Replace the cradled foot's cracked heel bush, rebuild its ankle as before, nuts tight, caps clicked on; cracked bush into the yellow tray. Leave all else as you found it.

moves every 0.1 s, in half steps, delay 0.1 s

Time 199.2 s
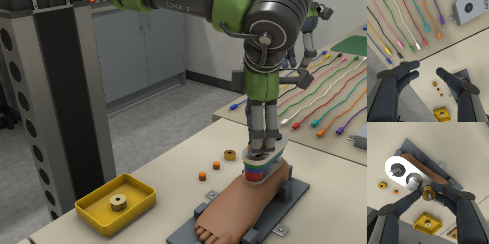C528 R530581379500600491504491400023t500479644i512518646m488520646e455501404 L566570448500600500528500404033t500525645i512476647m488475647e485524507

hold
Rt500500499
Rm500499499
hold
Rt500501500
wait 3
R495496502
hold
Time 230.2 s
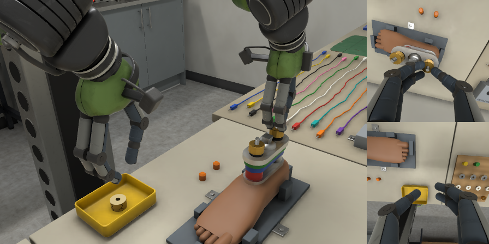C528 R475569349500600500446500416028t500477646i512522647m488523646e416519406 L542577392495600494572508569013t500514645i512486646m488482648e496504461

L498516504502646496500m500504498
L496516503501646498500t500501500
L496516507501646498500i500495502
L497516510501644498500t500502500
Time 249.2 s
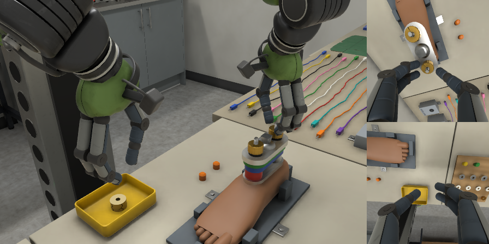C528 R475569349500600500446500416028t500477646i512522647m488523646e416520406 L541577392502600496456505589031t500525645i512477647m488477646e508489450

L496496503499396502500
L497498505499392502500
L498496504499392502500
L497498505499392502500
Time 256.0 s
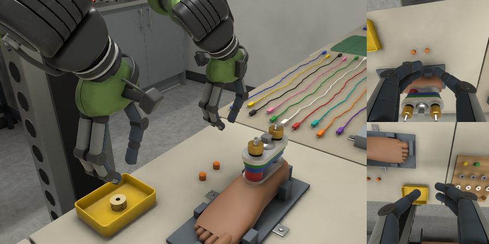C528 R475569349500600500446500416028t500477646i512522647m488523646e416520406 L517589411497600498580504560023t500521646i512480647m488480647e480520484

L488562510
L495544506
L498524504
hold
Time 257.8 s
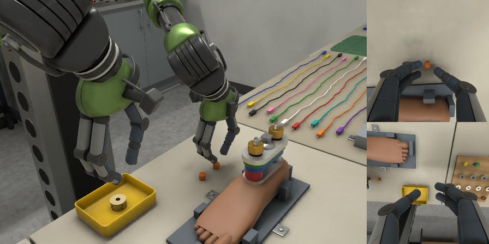C528 R475569349500600500446500416028t500477646i512522647m488523646e416520406 L515609412497600498580504560023t500521646i512480647m488480647e481518479

L501526503
L499516502
L498510504
hold
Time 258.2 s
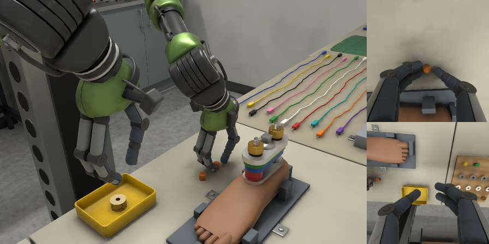C528 R475569349500600500446500416028t500477646i512522647m488523646e416520406 L515613412497600498580504560023t500521646i512480647m488480647e482517477

hold
hold
Lt500495500i500504500m500504500
Li500505500m500505500
Lt500495500i500505500m500505500
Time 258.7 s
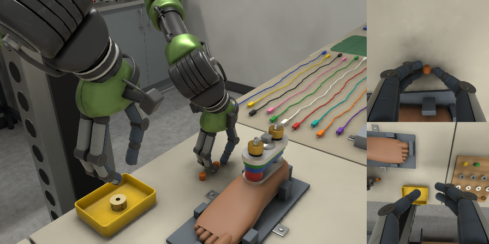C528 R475569349500600500446500416028t500477646i512522647m488523646e416520406 L515613412497600497580504560018t500517646i512483647m488483647e482516477

Lt500496500i500505500m500505500
Lt500496499i500503499m500502499
Lt500498500i500502500m500502500
hold
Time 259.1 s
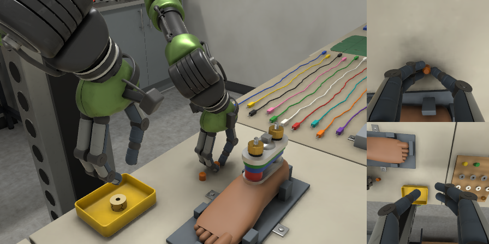C528 R475569349500600500446500416028t500477646i512522647m488523646e416520406 L515613412497600497580504560010t500513645i512487646m488486646e482516477

Lm500499500
Lt500496498i500503499m500502499
Lt500497498i500502499
Lt500497499i500503499
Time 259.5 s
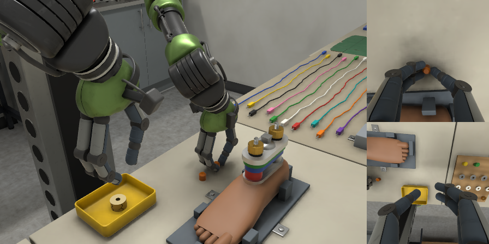C528 R475569349500600500446500416028t500477646i512522647m488523646e416520406 L515613412497600497580504560008t500512645i512487647m488487646e482516477

hold
Lt500497499i500504498m500503499
L499496502t500495498i500505498m500504499
L499488502t500496499i500504499
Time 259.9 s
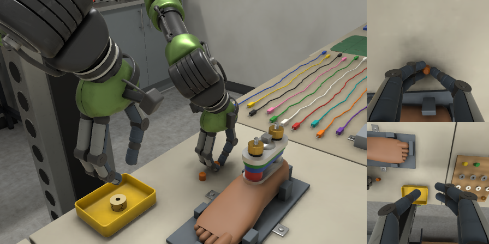C528 R475569349500600500446500416028t500477646i512522647m488523646e416520406 L515613412497600497580504560007t500512645i512488646m488488646e482516477

L499474502i500503499m500502499
L501456503
L501436503t500498499i500502499m500501500
L504414502
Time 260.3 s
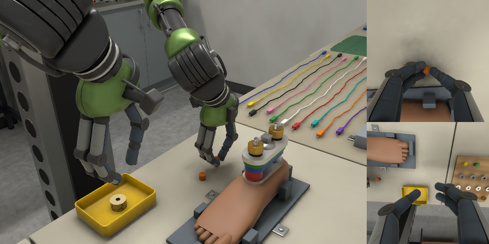C528 R475569349500600500446500416028t500477646i512522647m488523646e416520406 L515607412497600497580504560007t500512645i512487646m488488646e481518480

L505396498
L512382495t500499500
L522378489
L533378479
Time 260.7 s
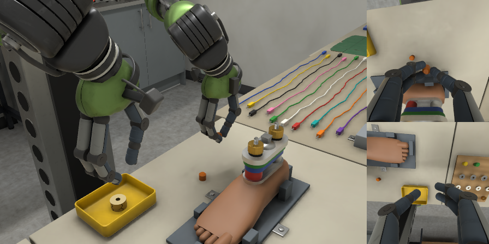C528 R475569349500600500446500416028t500477646i512522647m488523646e416520406 L517588411497600497580504560008t500513645i512487646m488488646e480519484

L546384467
L559394458i500501500
L572412451m500500499
L579434446t500499500
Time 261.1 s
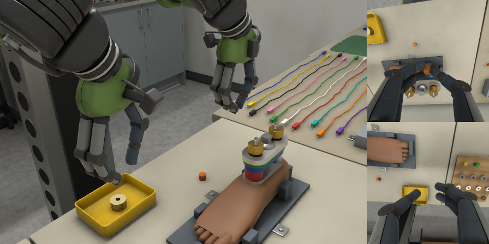C528 R475569349500600500446500416028t500477646i512522647m488523646e416520406 L526570404497600497580504560008t500513645i512487646m488488646e485516476

L576458447i500501500m500499500
L570476450m500500501
L556490461m500501500
L541498472
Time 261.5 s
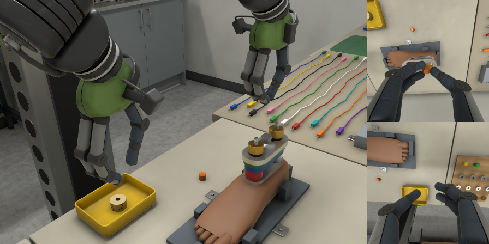C528 R475569349500600500446500416028t500477646i512522647m488523646e416520406 L538565395497600498580504560009t500513646i512487647m488487646e492509465

L526502484
hold
Lm500500501
hold
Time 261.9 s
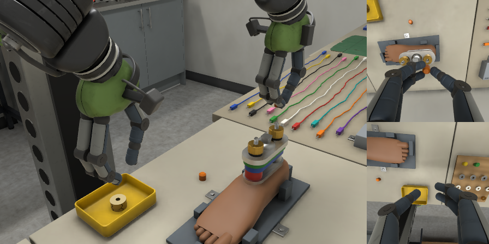C528 R475569349500600500446500416028t500477646i512522647m488523646e416520406 L542565392497600498580504560009t500513646i512487647m488487646e494506463

Li500501500
hold
Lt500500499m500500499
hold
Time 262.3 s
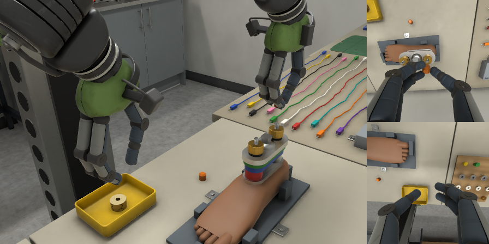C528 R475569349500600500446500416028t500477646i512522647m488523646e416520406 L542565392497600497580504560009t500513646i512487647m488487647e494506463

hold
hold
Lt500497500i500503499m500502500
Lt500495499i500504498m500504499
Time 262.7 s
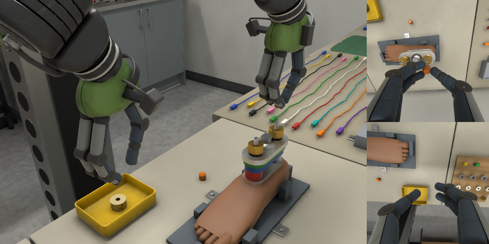C528 R475569349500600500446500416028t500477646i512522647m488523646e416520406 L542565392497600497580504560009t500513645i512487647m488487646e494506463

hold
hold
L499518502t500498499i500502499m500502499
L499536502i500502500
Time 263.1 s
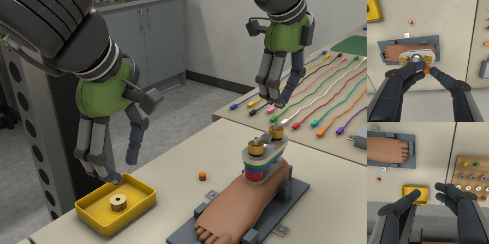C528 R475569349500600500446500416028t500477646i512522647m488523646e416520406 L542566392497600497580504560007t500512645i512488646m488488646e494506463

L499542502t500499500i500501500m500501500
L501536503
L501524503t500499500
L501516503m500501500
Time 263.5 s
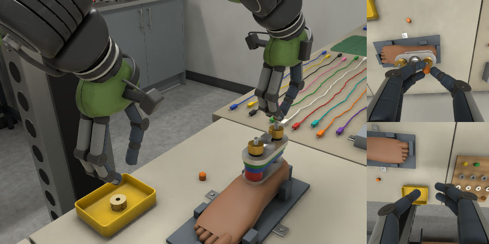C528 R475569349500600500446500416028t500477646i512522647m488523646e416520406 L542573392497600498580504560008t500513646i512487647m488488646e494506462

L499512502
L499512502i500501500
L498512504
L500510504t500499500m500500499
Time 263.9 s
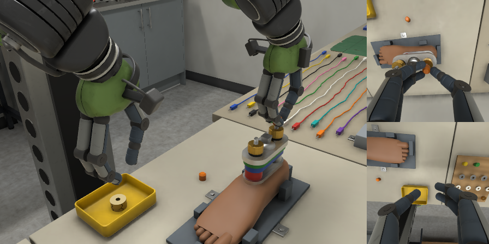C528 R475569349500600500446500416028t500477646i512522647m488523646e416520406 L542575392497600498580504560008t500513646i512487647m488487647e495505462

L500506504t500499500i500501500m500500499
Lt500501500i500499500m500499500
L499500502t500502500i500498500m500498501
Lt500504500i500496500m500496501
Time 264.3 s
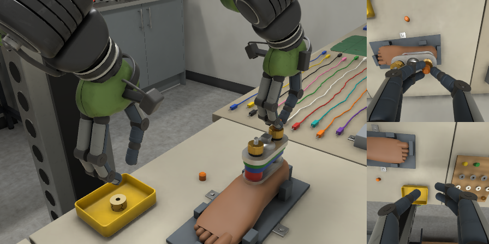C528 R475569349500600500446500416028t500477646i512522647m488523646e416520406 L542576392497600497580504560010t500513646i512486647m488486646e495505462

Lt500505500i500495500m500495500
Lt500505500
hold
hold
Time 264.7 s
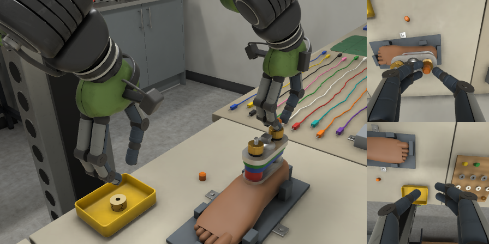C528 R475569349500600500446500416028t500477646i512522647m488523646e416520406 L542576392497600497580504560021t500519646i512482647m488482646e495505461

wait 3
L500482504
L498468504
L490468497499500502500
L482480491498500504500
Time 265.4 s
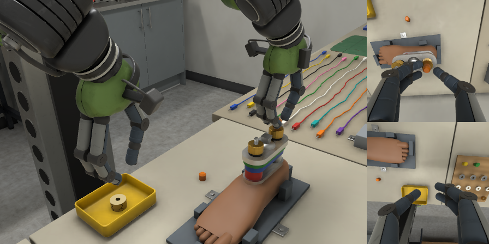C528 R475569349500600500446500416028t500477646i512522647m488523646e416520406 L542573392497600497580504560021t500519646i512481647m488482646e494506462

L476490485497500505500
L476494485
L482502491498500504500
L490512497
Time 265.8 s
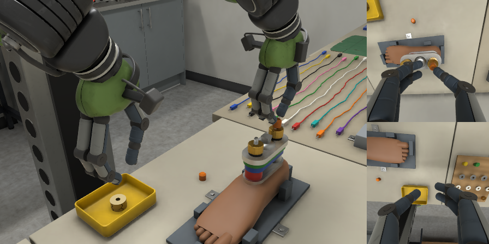C528 R475569349500600500446500416028t500477646i512522647m488523646e416520406 L538571390495600496580506560021t500519646i512481647m488482646e494505461

L499520502
L502524505
L502530505t500501500
L502532505
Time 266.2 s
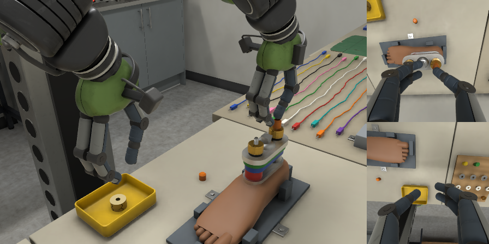C528 R475569350500600500446500416028t500477646i512522647m488523646e416519406 L538572390495600496580506560019t500518644i512481647m488482646e494504460

L501532503499500502500
Lt500505503
Lt500507504
Lt500508505
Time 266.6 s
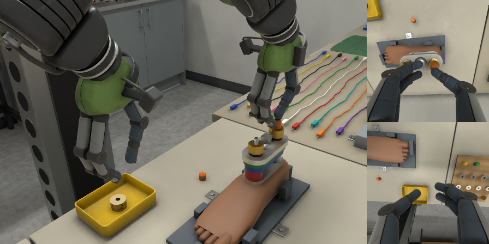C528 R475569350500600500446500416028t500477646i512522647m488523646e416519405 L539573390496600496579505561016t500515642i512481647m488482646e494504459

Lt500509505
Lt500510506
L495524502t500511506
L493514501t500511506
L494502499t500512506
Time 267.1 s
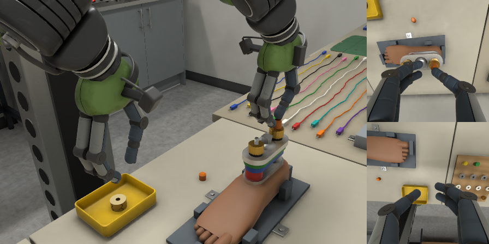C528 R474569350500600500446500416028t500477646i512522647m488523646e416519405 L538573390496600497579505561018t500516644i512481647m488482646e494504459

L494492499
L497480501t500510504
L498468504
L482464513t500503499i500499499m500498500
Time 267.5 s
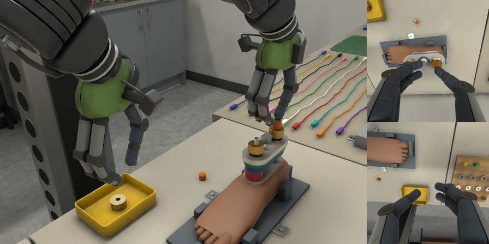C528 R475570349500600500446500416028t500477646i512522647m488523646e416520406 L538571388495600496580506560028t500526649i512481647m488482646e493505460

L451472526498502499500t500496497
L418496541500504500500t500494496
L397524548501506498500t500494497i500499500
L392554548501506498500
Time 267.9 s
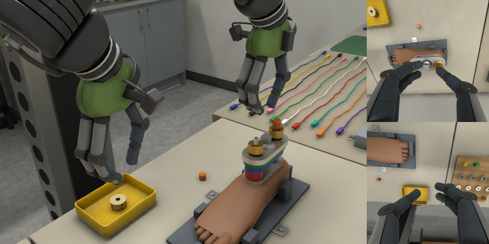C528 R475569349500600500446500416028t500477646i512522647m488523646e416520406 L529567393495600496580507559026t500523646i512481646m488480646e487511468

L399580545501506498500
L415598540501506498500
L432608533503506499500
L451608525503506499500
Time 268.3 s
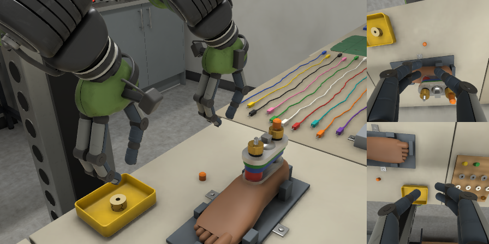C528 R475569349500600500446500416028t500477646i512522647m488523646e416520406 L513581400496600497583505556024t500521645i512480646m488480647e480516476

L468598515
L481580511500504500500
L490558506
L495536504
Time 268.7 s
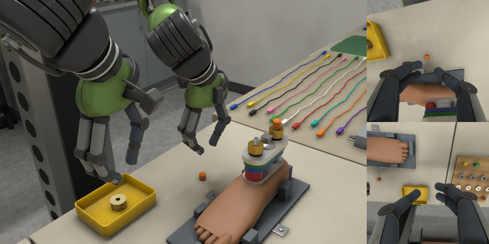C528 R475569349500600500446500416028t500477646i512522647m488523646e416520406 L507597402496600498584504554024t500521645i512480646m488480647e479516475

hold
L501506503
hold
hold
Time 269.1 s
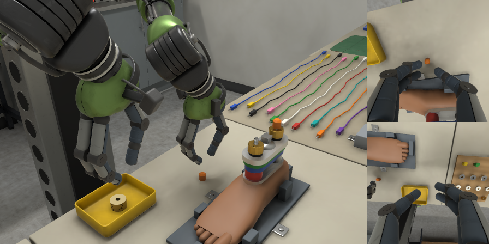C528 R475569349500600500446500416028t500477646i512522647m488523646e416520406 L507600402496600498584504554024t500521645i512480646m488480647e479516474

hold
L499524502
L499548502
L499558502
L500550500
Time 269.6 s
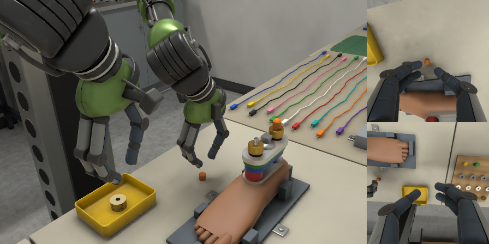C528 R475569349500600500446500416028t500477646i512522647m488523646e416520406 L507605402496600498584504554024t500521645i512480646m488480647e479514471

L499536502
L499526502
L500518504
L501510503
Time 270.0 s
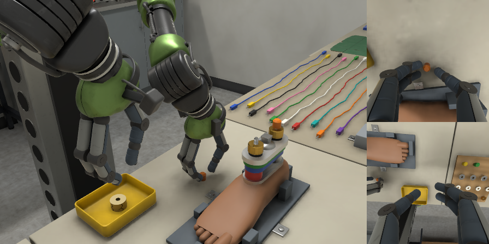C528 R475569349500600500446500416028t500477646i512522647m488523646e416520406 L507612402496600498584504554024t500521645i512480646m488480647e480512467

L501504503
hold
hold
Lt500496500i500504500m500504500
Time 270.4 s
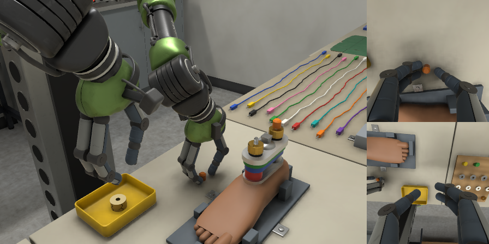C528 R475569349500600500446500416028t500477646i512522647m488523646e416520406 L507613402496600498584504554024t500521645i512480646m488480647e480511466

Lm500505500
Lt500496500i500504500
Lt500496500i500504500m500505500
Lt500499500i500501500m500501500
